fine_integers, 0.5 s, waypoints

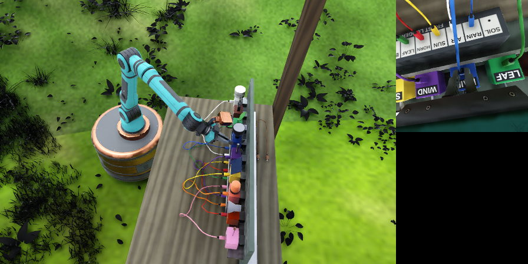R 836 -382 998, 82 9 -56, -11 99 0, 13. Base. Camera 882 -1327 2198, -13 62 -77, 97 23 2
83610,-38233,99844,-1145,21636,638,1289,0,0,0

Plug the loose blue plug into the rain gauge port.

84938,-38046,99892,-1139,21605,642,0,-16,1,-4
